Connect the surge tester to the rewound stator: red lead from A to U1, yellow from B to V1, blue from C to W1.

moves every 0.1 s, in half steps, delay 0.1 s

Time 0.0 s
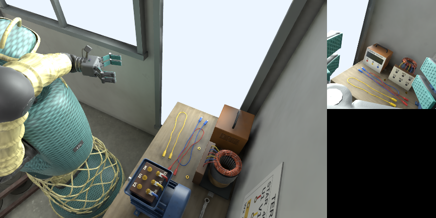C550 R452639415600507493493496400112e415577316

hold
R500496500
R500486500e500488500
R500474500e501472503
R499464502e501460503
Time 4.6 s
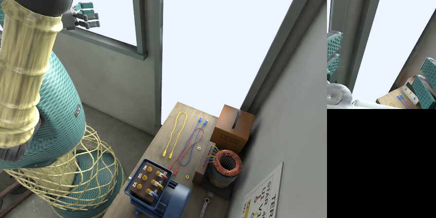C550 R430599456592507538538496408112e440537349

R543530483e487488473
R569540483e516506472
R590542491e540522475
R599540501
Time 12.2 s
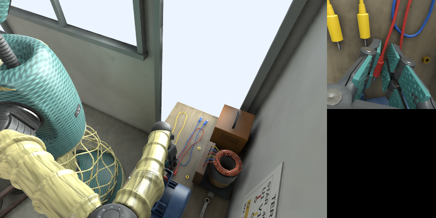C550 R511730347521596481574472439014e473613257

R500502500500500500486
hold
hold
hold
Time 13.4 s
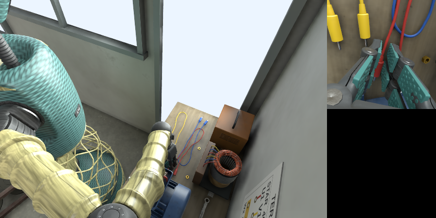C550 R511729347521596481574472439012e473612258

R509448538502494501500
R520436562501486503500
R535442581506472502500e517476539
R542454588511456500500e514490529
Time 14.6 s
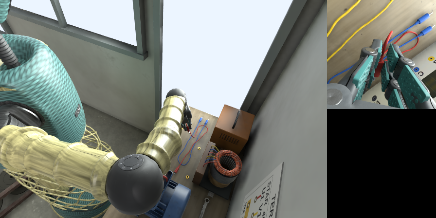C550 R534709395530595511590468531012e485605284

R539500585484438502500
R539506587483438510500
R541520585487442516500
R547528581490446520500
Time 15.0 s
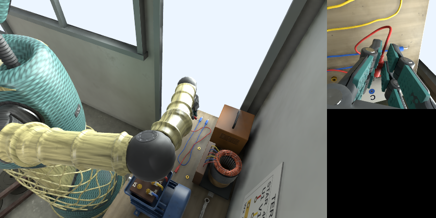C550 R543710414518598511568479570012e493611302

R559536556494452515500
R571538526499462508500
R572532492502478501500
R566522470
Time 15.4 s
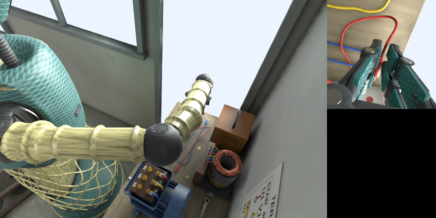C550 R555717421506599511549487586012e498623312

R549512468
R530506478
R513502488
R504500495500500500500
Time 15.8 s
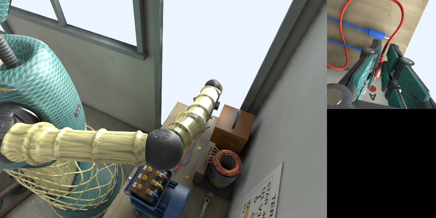C550 R564720416507599512547486587012e498628312

R500500496
hold
hold
hold
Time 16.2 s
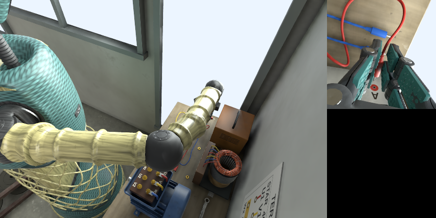C550 R565720415507599512547486587012e498628311

hold
hold
R499500502
hold
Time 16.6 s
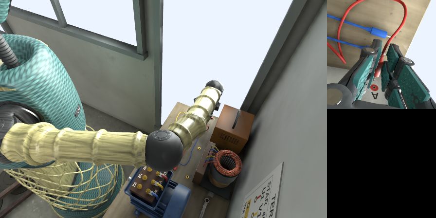C550 R565720415507599512547486587012e498628311

hold
hold
R508498501
R514498501
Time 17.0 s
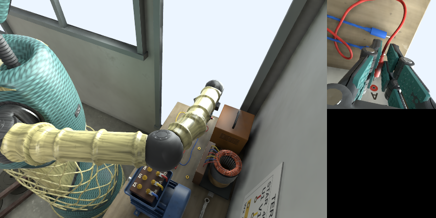C550 R565720415507599512547486587012e498628311

R517498500
R514500497
R510500496
R508502497
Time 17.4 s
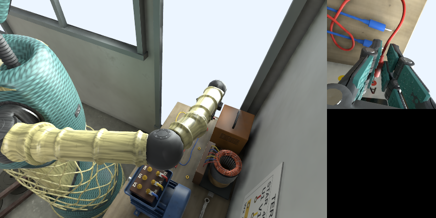C550 R568720415507599512547486587012e499629313

R507502499
R507502499
R506500496
R508500497
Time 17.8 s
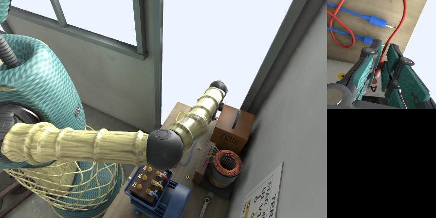C550 R569720415507599512547486587012e499630313

R508500497
hold
hold
hold
R510500496
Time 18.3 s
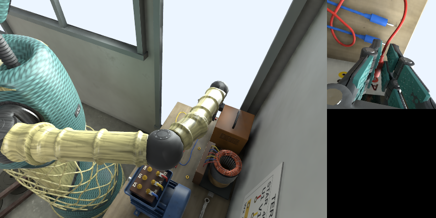C550 R570720414507599512547486587012e499630313

R517500490
R519500490
R517500490
R515500489
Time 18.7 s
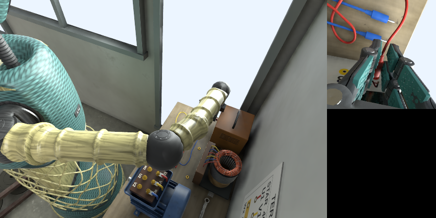C550 R571720413506599512547486587012e499631313

hold
R509500493
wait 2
R505500498
R499500502
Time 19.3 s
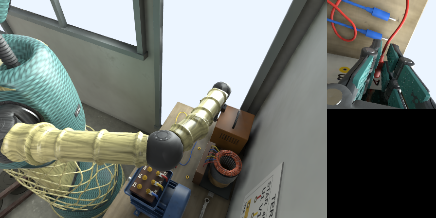C550 R572720413506599513547486587012e499631313

hold
hold
R499498504
hold
hold
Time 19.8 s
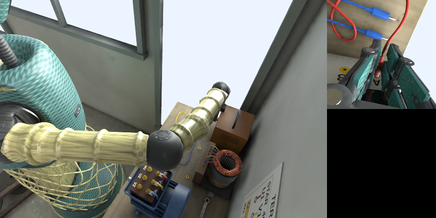C550 R572720413507599512548486587012e499631313

R499498502500498500510
R499496502
R497486501
R490472494500502500500
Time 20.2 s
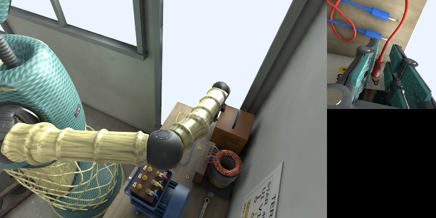C550 R572720413507599512547486587022e499630313

R472454474501506498500
R454448454500514496500
R441466438500528489500
R435488431503542482500
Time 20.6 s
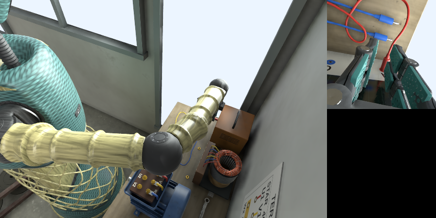C550 R565710407511599511553484583022e494619300

R435500431509550478500
R435500431513554479509
R436502434515556489500e463472425
R439502432515558500533e466488428
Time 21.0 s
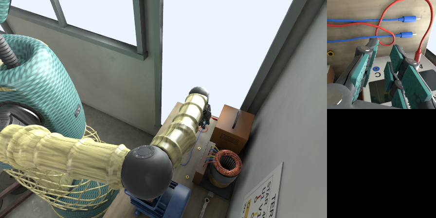C550 R551710392531595510577469556027e486609283

R441504433515558506500e467494433
R438502434514558508540e466496435
R435498435512560509530e467496442
R436496434507560509540
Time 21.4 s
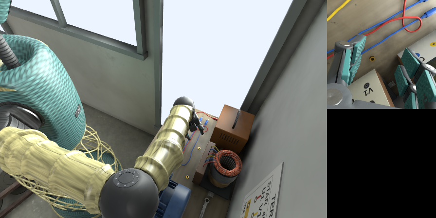C550 R537710377532594508593467515078e478607268

R434498433500560511523
R433500430491558512515
R438500434488552508500
R448502442490542503500
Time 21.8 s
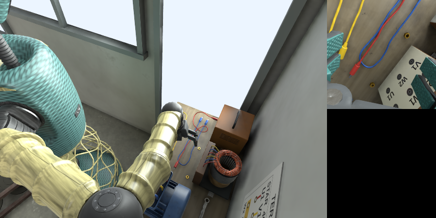C550 R523710363527596495593472474112e472603262

R467508459494528500500
R487512480
R498510495497504501500
hold
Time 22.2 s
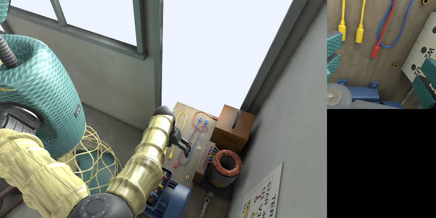C550 R517712355526596487587471460112e471603260

R500500500
hold
R501502498500500500460
R499510491500500500460
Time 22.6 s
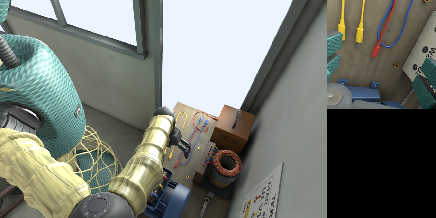C550 R517712355526596487587471459112e471603260

R499524480500500500460e497522481
R500548472502502501460
R500564468502504501460
R500556478500502500469
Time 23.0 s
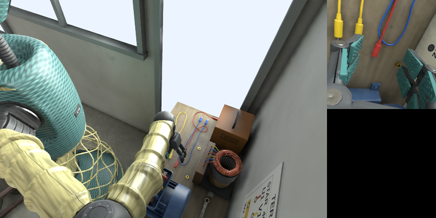C550 R517720350525596487586472458044e471609256

R500538494
R499526502
R500522500
R503514503500504500500
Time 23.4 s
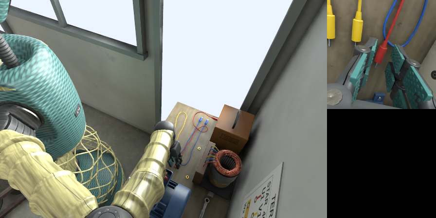C550 R517728349525596487586472458026e472613256

R506508511500506500497
R510502519500506500500
R512500520500506500497
R513502516500506500500
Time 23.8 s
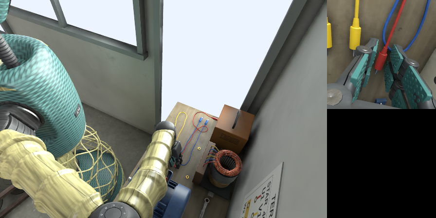C550 R518730351524596486584472454020e475613260

R509502514500506500496
R507502509
R503502503
hold
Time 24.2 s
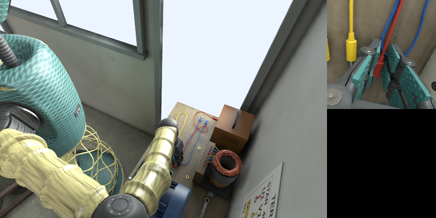C550 R520730353524596485583472452015e477614262

R500504500500500500485
hold
hold
hold
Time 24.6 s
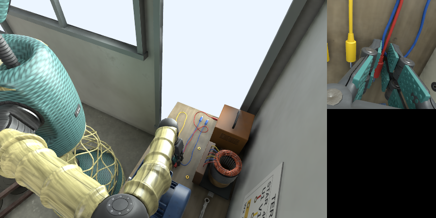C550 R520730353524596485583472452012e477614263

hold
hold
R497490501
R495478502500496500500
